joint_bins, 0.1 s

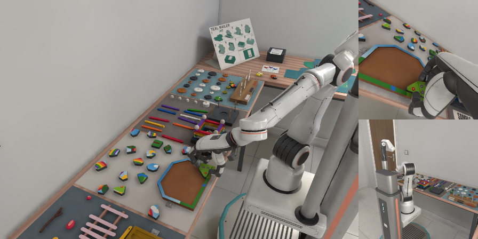R joints -60 -28 138 -62 66 71, 348 253 18, 8 6 -100, 99 -11 7, 21, tips 24 37 154, 24 97 157, 9 62 105, -14 57 93, -30 56 81. Torso joints 255. Camera 87 960 787, 38 -73 -57, -89 -46 -1

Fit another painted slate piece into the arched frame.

128 128 128 128 128 128 40 128 128 128 128 128 128 128 128 128 128 128 128 128 128 128 128
